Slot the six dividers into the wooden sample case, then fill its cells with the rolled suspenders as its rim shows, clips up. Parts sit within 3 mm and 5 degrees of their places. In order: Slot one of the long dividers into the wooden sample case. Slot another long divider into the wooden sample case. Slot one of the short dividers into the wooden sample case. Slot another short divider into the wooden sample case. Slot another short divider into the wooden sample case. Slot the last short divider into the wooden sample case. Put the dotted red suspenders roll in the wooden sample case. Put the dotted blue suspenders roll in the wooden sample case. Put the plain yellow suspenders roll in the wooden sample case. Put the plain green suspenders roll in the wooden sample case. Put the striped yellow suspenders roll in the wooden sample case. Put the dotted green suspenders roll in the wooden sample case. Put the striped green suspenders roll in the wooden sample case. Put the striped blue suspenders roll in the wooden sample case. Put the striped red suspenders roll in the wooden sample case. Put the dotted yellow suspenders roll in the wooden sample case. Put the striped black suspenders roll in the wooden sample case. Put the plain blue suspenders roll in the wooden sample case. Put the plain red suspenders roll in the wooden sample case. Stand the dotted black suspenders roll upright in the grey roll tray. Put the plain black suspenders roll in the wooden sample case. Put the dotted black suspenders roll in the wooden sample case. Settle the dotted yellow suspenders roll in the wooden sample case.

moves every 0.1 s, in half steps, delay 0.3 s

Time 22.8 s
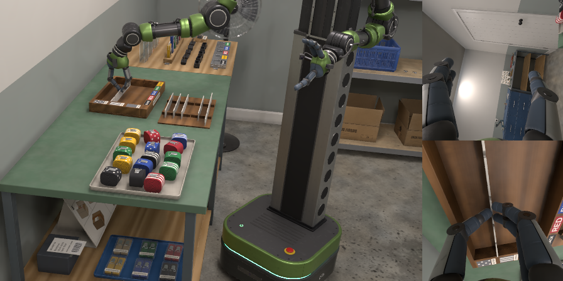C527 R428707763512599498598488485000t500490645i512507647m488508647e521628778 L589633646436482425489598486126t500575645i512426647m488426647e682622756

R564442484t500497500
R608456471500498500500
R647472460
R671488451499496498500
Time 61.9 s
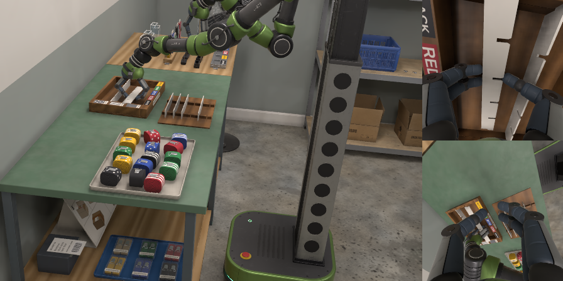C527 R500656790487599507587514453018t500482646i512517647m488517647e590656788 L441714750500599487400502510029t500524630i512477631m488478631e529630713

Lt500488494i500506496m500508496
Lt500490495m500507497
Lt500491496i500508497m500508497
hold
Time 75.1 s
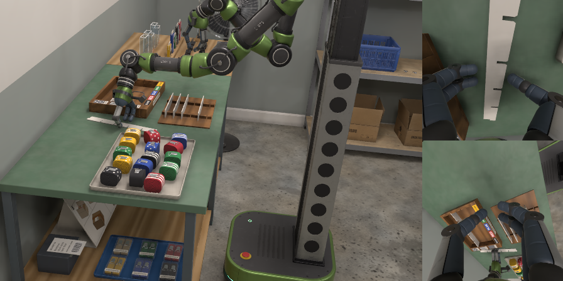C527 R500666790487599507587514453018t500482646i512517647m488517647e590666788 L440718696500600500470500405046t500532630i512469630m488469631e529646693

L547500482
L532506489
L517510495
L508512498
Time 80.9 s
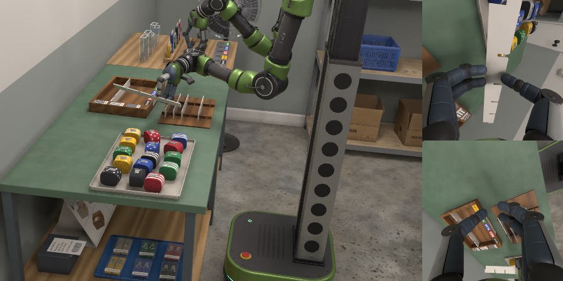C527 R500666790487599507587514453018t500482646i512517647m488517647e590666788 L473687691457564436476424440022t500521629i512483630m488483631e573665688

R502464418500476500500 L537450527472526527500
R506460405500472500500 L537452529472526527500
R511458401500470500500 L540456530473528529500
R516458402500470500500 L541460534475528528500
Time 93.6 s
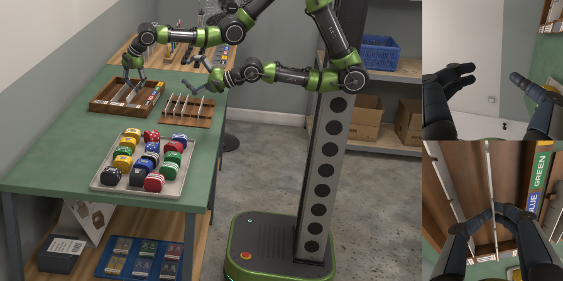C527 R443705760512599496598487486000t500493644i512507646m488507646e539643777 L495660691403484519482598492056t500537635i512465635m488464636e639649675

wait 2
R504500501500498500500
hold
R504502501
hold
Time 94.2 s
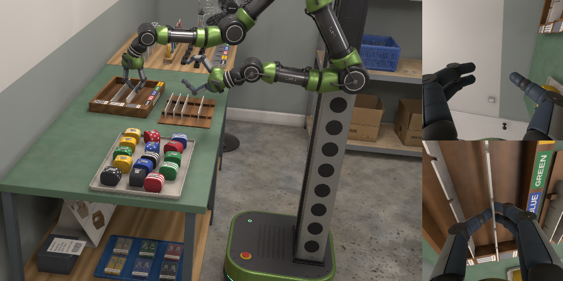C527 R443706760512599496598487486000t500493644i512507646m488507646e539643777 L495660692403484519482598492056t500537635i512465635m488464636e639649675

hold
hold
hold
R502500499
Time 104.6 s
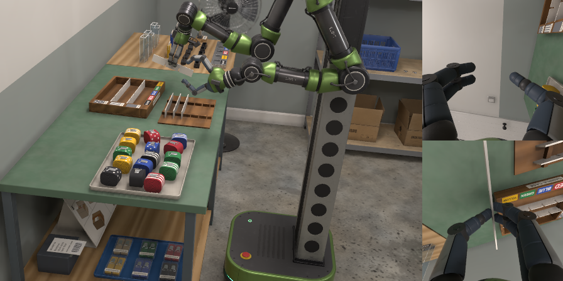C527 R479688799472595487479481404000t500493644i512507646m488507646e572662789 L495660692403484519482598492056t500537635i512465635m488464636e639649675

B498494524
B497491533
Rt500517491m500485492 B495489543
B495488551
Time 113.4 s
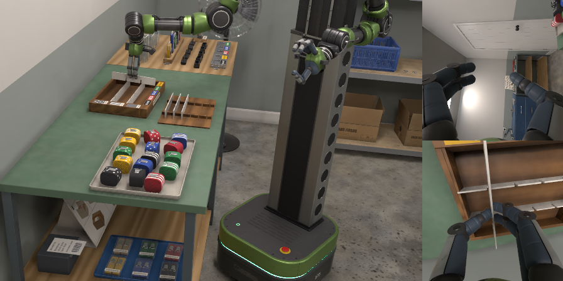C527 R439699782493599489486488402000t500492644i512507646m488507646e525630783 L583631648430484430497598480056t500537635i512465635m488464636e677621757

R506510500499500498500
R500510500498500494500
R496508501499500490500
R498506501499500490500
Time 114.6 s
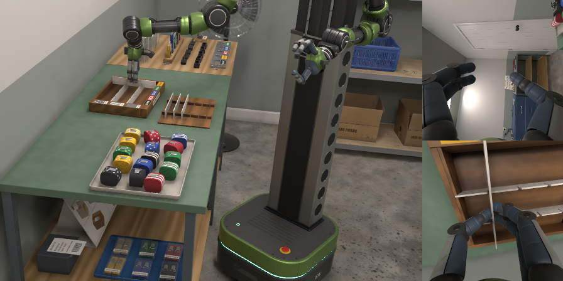C527 R439703782498599488486488402000t500492644i512506646m488507646e522629783 L583631648430484430497598480056t500537635i512465635m488464636e677621757

hold
R502504499
R502512501
R502520501
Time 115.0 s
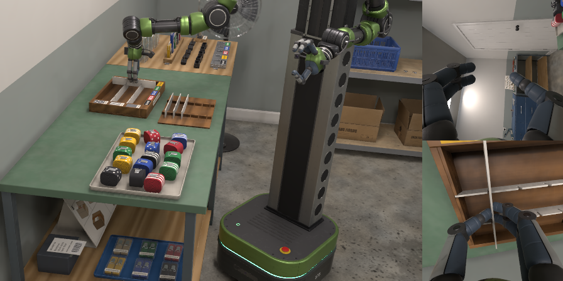C527 R439703782498599488486488402000t500492644i512506646m488507646e521629783 L583631648430484430497598480056t500537635i512465635m488464636e677621757

R502522501
R502520499
R502516499
hold
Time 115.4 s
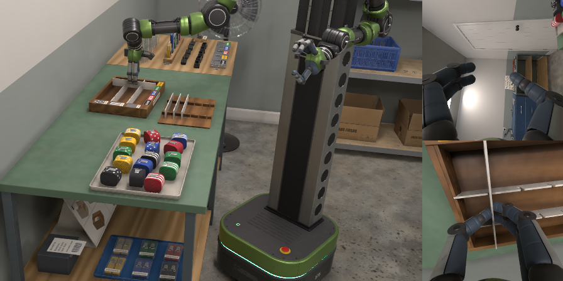C527 R439706782498599488486488402000t500492644i512506646m488506646e521629783 L583631648430484430497598480056t500537635i512465635m488464636e677621757

hold
hold
Rt500513494i500488495m500488495
R502496501t500504498i500496498m500496498
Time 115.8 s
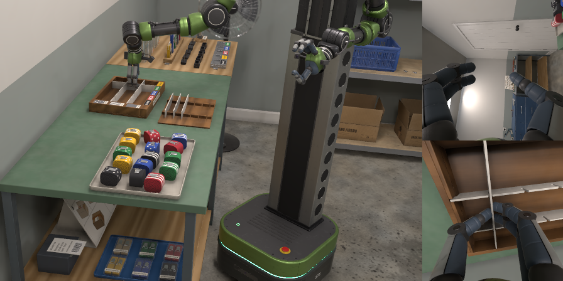C527 R439708782498599488486488402000t500492644i512506646m488506646e520628783 L583631648430484430497598480056t500537635i512465635m488464636e677621757

Rt500499500i500501500m500501500
R502492501t500498500i500502500m500502500
R502474501t500497500i500503500m500503500
R507452496500498500500t500496500i500504500m500504500
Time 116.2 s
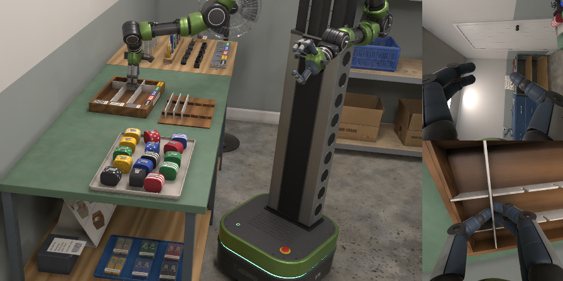C527 R439708782498599488486488402000t500491645i512507646m488507646e520628783 L583631648430484430497598480056t500537635i512465635m488464636e677621757

R522436481500482500500
R542434459500462500500i500504500m500503500
R567450435500434500500t500498500m500502500
R583468418500412500500m500502500
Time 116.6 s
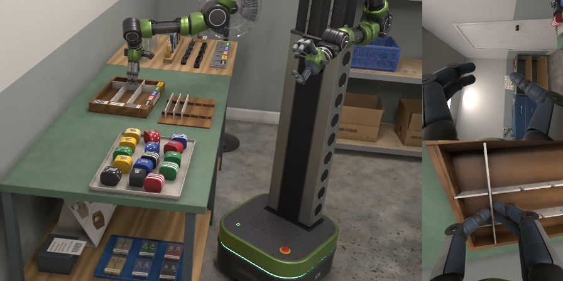C527 R439703781498599489487488402006t500487645i512511646m488511646e521629783 L583631648430484430497598480056t500537635i512465635m488464636e677621757

R591484411500398500500
R589492412500394500500
R586496415500392500500
R584500416500392500500
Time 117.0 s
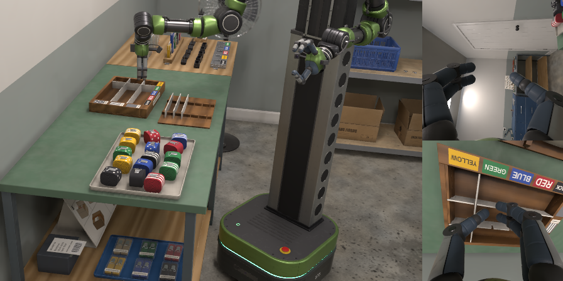C527 R450696770503599489525488404011t500485645i512514646m488513646e534633782 L583631648430484430497598480056t500537635i512465635m488464636e677621757

R585508413498392501500
R589516410498394501500
R586530415498408501500
R576538424500426500500
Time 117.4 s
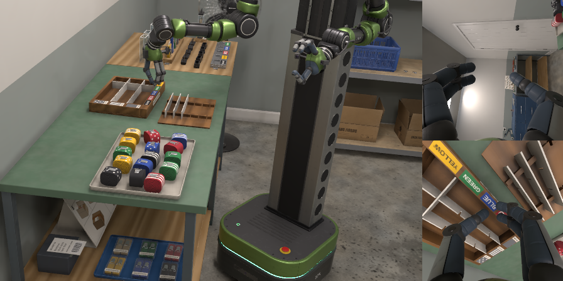C527 R464695755509599493577489438012t500485645i512514646m488514646e550637784 L583631648430484430497598480056t500537635i512465635m488464636e677621757

R552536450500454500500
R526526474
R509514493
hold
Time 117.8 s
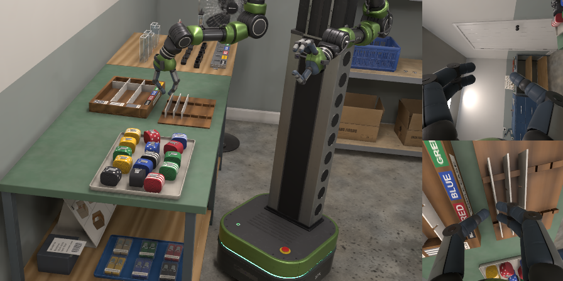C527 R478700741511599499598489485012t500485645i512514646m488514646e559638788 L583631648430484430497598480056t500537635i512465635m488464636e677621757

hold
hold
hold
hold
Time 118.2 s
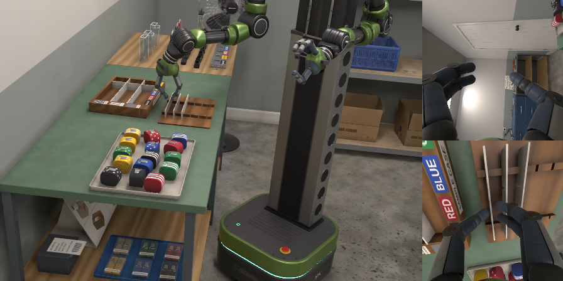C527 R480703739511599499599489490012t500485645i512514646m488514646e560638789 L583631648430484430497598480056t500537635i512465635m488464636e677621757

R498514501
R496530501
R497534503
R499528502
R501516502
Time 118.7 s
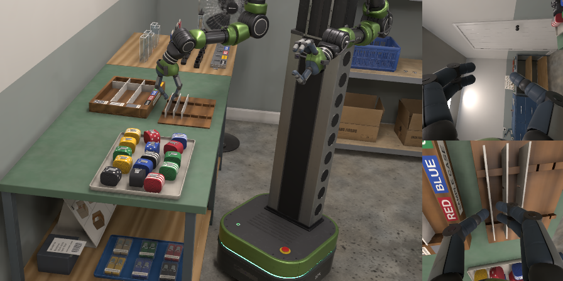C527 R480704739511599499599489490012t500485645i512514646m488514646e560638789 L583631648430484430497598480056t500537635i512465635m488464636e677621757

R502508499
hold
hold
hold
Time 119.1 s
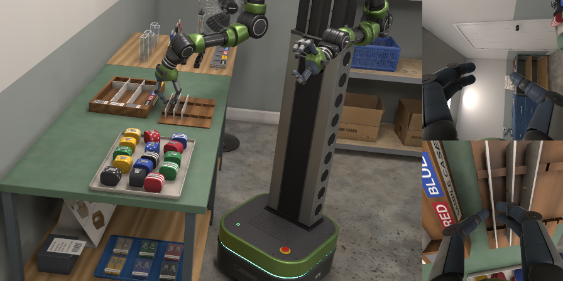C527 R479708740511599499599489490012t500485645i512514646m488514646e560638788 L583631648430484430497598480056t500537635i512465635m488464636e677621757

R501500502
hold
Rt500504500i500496500m500496500
hold
Ri500496500m500496500
Rt500504500i500495500m500496500
Rm500496500
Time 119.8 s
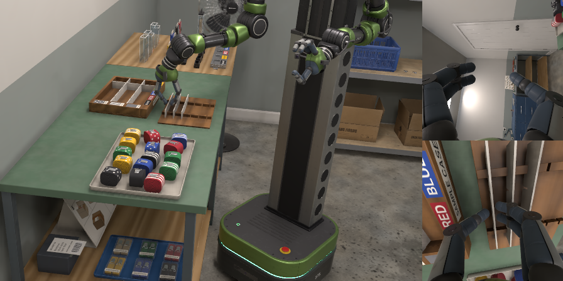C527 R479709740511599499599489490008t500487645i512512646m488512646e560638788 L583631648430484430497598480056t500537635i512465635m488464636e677621757

Rt500504500i500495500m500496500
Rt500499500i500499500m500501500
Rt500507497i500494497m500495498
Rt500514493i500488494m500489495
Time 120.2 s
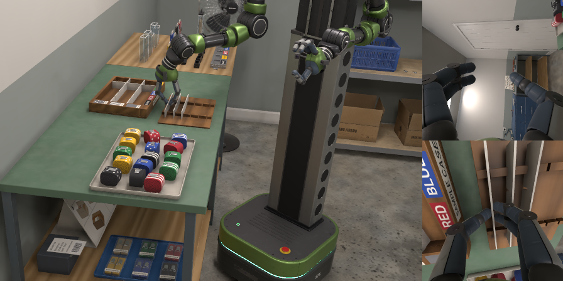C527 R479709740511599499599489490001t500490645i512508647m488508647e560638788 L583631648430484430497598480056t500537635i512465635m488464636e677621757

Rt500520489i500484492m500485492
R500484500t500518490
R500458500m500485493
R488432510500514500500
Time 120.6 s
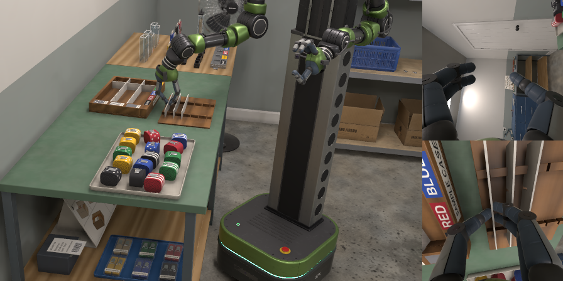C527 R479709740511599499599489490000t500492644i512507646m488507646e560638788 L583631648430484430497598480056t500537635i512465635m488464636e677621757

R468416526499540498500
R443424541499568498500
R426444553499586498500
R417468557499596498500
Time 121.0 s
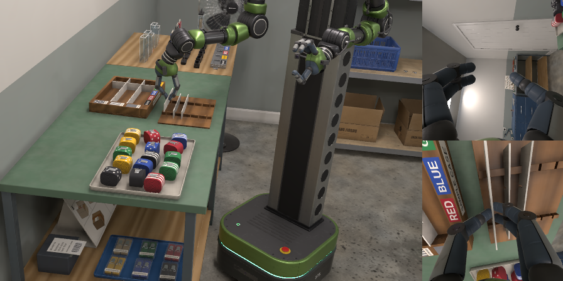C527 R478702740511599499598489486000t500493644i512507646m488507646e560638788 L583631648430484430497598480056t500537635i512465635m488464636e677621757

R415484558499600498500
R417494557499602498500
R419496559499602498500
R419500559499602498500
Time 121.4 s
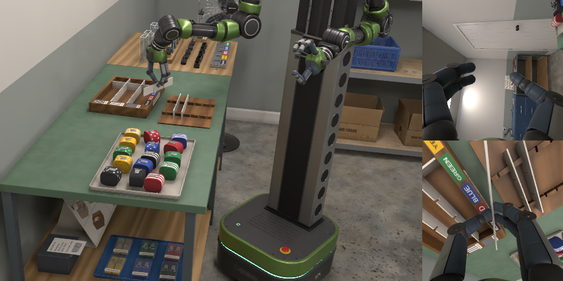C527 R466693749510599492580487441000t500493644i512507646m488507646e552637784 L583631648430484430497598480056t500537635i512465635m488464636e677621757

R414504562500600500500
R414510562500592500500
R416514562500580500500
R435514548500558500500
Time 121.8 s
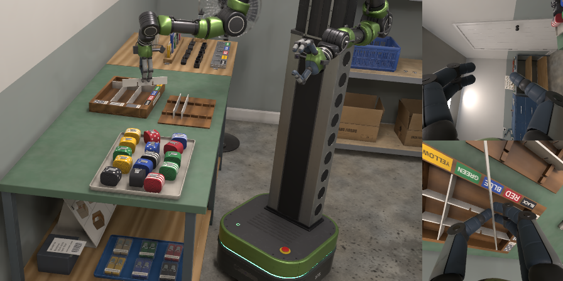C527 R452693758505599486532485406000t500493644i512507646m488507646e537634780 L583631648430484430497598480056t500537635i512465635m488464636e677621757

R463514529
R487508512
R499504502501504502500
hold
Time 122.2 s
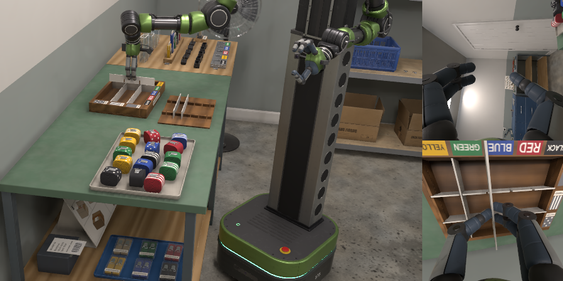C527 R438695768499599485489485402000t500493644i512507646m488507646e521629779 L583631648430484430497598480056t500537635i512465635m488464636e677621757

hold
hold
hold
R502508499504500505500
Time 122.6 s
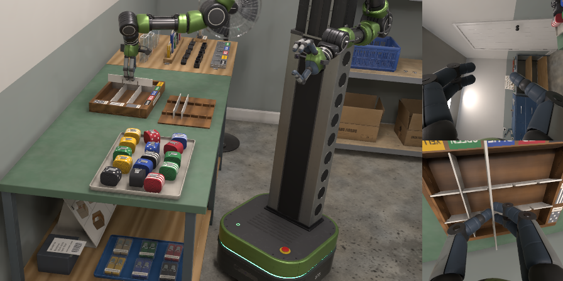C527 R437696768498599485486485402000t500493644i512507646m488507646e519627779 L583631648430484430497598480056t500537635i512465635m488464636e677621757

R504516499507500510500
R504522499
R504520499t500517491i500484492
R506516500501502502500
R508510500
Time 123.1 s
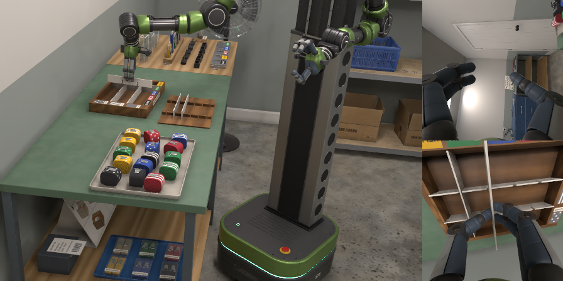C527 R437698768496599487486487402000t500493644i512507646m488507646e520628779 L583631648430484430497598480056t500537635i512465635m488464636e677621757

R508508500 L502500501
R506510500499500498500
R501510502498500494500
R497508503499500490500
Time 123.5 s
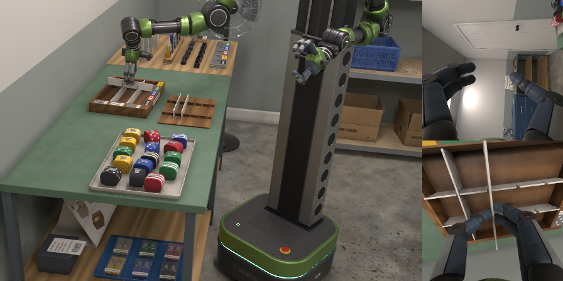C527 R437701768493599489486488402000t500493644i512507646m488507646e521628778 L583631648430484430497598480056t500537635i512465635m488464636e677621757

hold
R498502501
R502500499499500498500
R502498499
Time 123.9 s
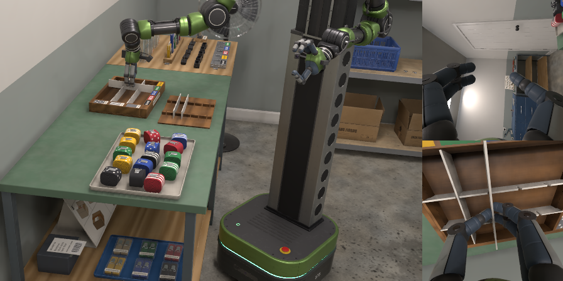C527 R437703768496599488485488402000t500493644i512507646m488507646e519627778 L583631648430484430497598480056t500537635i512465635m488464636e677621757

hold
hold
R502508501
R502516501
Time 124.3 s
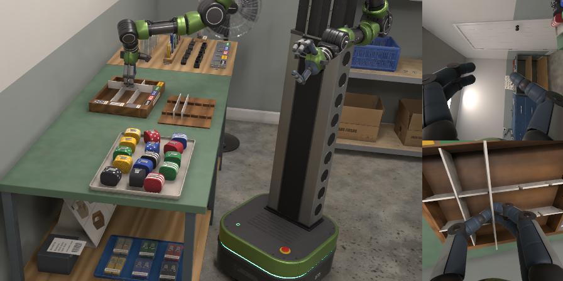C527 R437704768499599488485488402000t500493644i512507646m488507646e517626778 L583631648430484430497598480056t500537635i512465635m488464636e677621757

R502522501
R502522499
R502518501
R502512501
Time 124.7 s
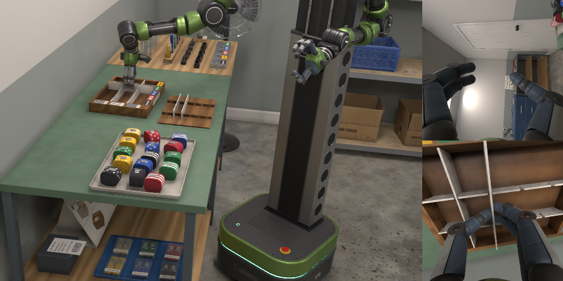C527 R437705768499599488485488402000t500493644i512507646m488507646e517626778 L583631648430484430497598480056t500537635i512465635m488464636e677621757

R502506501
hold
hold
hold
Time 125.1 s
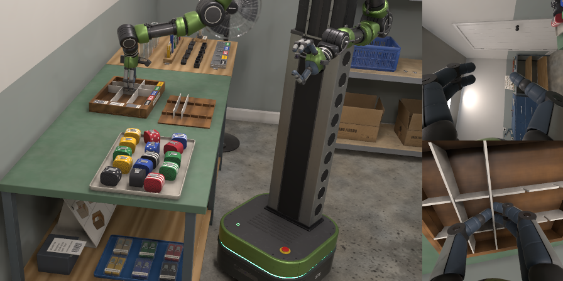C527 R437709768499599488485488402000t500493644i512507646m488507646e515625778 L583631648430484430497598480056t500537635i512465635m488464636e677621757

Rt500508496i500491496m500492496
R502496499t500500501i500499500m500499500
Rt500499500i500502500m500501500
R502492501t500498500i500503500m500503500
R502474501t500497499i500504499m500504499
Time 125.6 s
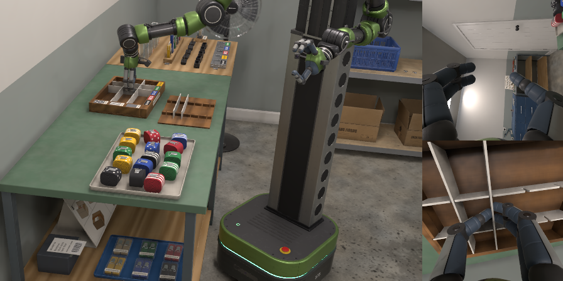C527 R437709768498599488485488402000t500492644i512507646m488507646e515625778 L583631648430484430497598480056t500537635i512465635m488464636e677621757

R506452498500496500500i500503500m500503500
R525436487500482500500t500498500i500504500m500503500
R552434472500462500500t500498501m500503501
R581448456500434500500t500497501
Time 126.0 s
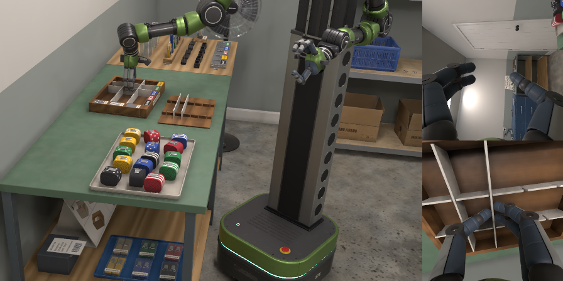C527 R437706768498599488485488402004t500489644i512510646m488510646e516626778 L583631648430484430497598480056t500537635i512465635m488464636e677621757

R602466444500412500500
R611482437500398500500i500501500m500501500
R609492438501392502500
R604496441501390502500
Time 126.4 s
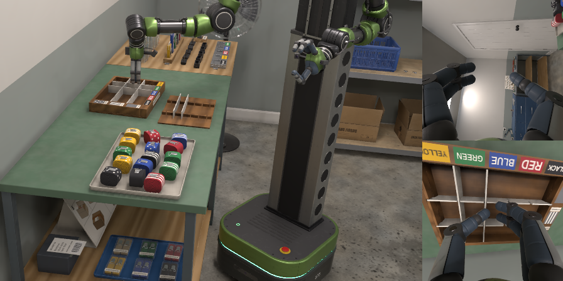C527 R445697763501599488510488401010t500486645i512513646m488513646e526630778 L583631648430484430497598480056t500537635i512465635m488464636e677621757

R602500442501390502500
R608506440500392500500
R611514437500396500500
R608526440498408501500
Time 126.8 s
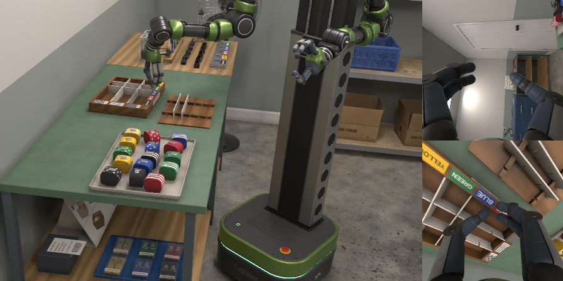C527 R464695752508599492567489426012t500485645i512514646m488514646e546636782 L583631648430484430497598480056t500537635i512465635m488464636e677621757

R595534446498426501500
R563532465498454499500
R532524482
R509512495498492499500
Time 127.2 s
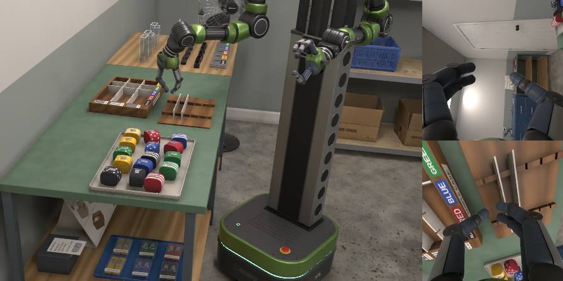C527 R482698742511599498596489476012t500485645i512514646m488514646e561638789 L583631648430484430497598480056t500537635i512465635m488464636e677621757

hold
R501502502500500500500
hold
hold
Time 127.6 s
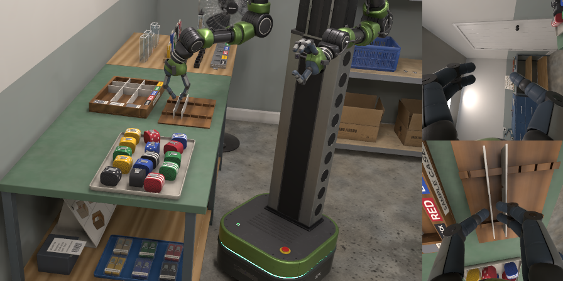C527 R488702738511599499599489491012t500485645i512514646m488514646e565637792 L583631648430484430497598480056t500537635i512465635m488464636e677621757

hold
R500498500
hold
R498498501
R498500501
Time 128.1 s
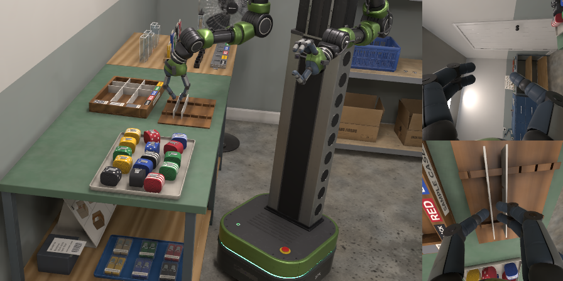C527 R488702739511599499599489490012t500485645i512514646m488514646e565637792 L583631648430484430497598480056t500537635i512465635m488464636e677621757

hold
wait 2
R500518500
R498536501
R499540502
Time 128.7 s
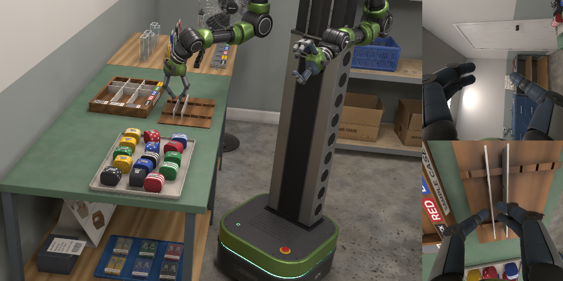C527 R487702738511599499599489490012t500485645i512514646m488514646e564637792 L583631648430484430497598480056t500537635i512465635m488464636e677621757

R499530502
R501518502
R500510500
hold
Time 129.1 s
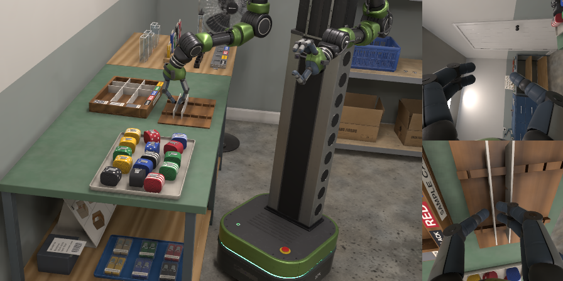C527 R487707739512599499599488490012t500485645i512514646m488514646e564637792 L583631648430484430497598480056t500537635i512465635m488464636e677621757

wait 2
Rt500504500i500496500m500496500
hold
Rt500504500i500496500m500495500
Rt500504500i500496500m500495500
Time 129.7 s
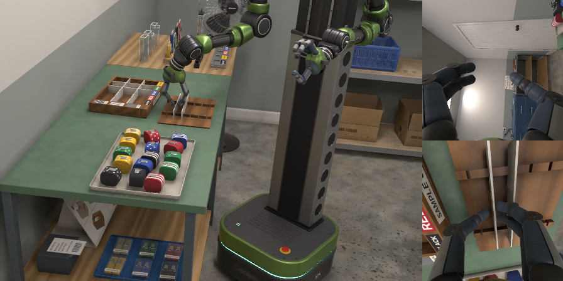C527 R487709739511599499599489490012t500485645i512514646m488514646e564637791 L583631648430484430497598480056t500537635i512465635m488464636e677621757

Rt500504500i500496500m500495500
Rt500504500i500496500m500499500
R501484502t500502499i500498499m500497499
R501458502t500510495i500492496m500491496
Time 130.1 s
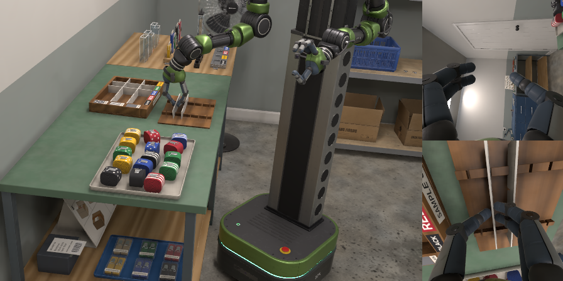C527 R487709739511599499599489490003t500490645i512510646m488509647e564637791 L583631648430484430497598480056t500537635i512465635m488464636e677621757

R485432506500514500500t500517490i500487493m500485492
R458416514500540500500t500519489i500485493m500484492
R429422522499568498500t500518490
R406444529499588498500t500517491
